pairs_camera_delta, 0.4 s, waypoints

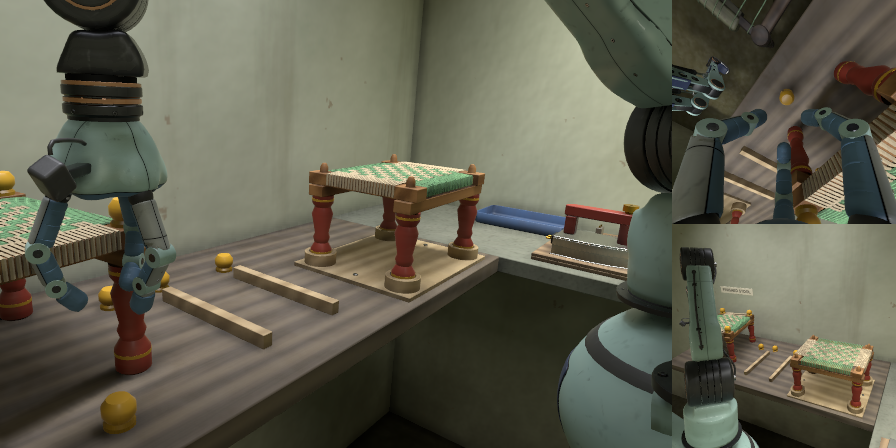R -196 58 451, -5 97 25, -88 -16 45, 45, tips 0 -31 147, 26 15 146, -26 15 146. Base. Camera 322, 5 -97 -25

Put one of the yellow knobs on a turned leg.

position x=+2 y=+0 z=-1 rotation rx=+0.1 ry=+0.0 rz=+0.1 grip=+1 thumb thumb_x=+0 thumb_y=+0 thumb_z=+0 index index_x=+0 index_y=+0 index_z=+0 middle middle_x=+0 middle_y=+0 middle_z=+0 | base forward=+12 left=+5 turn_left=+0.0
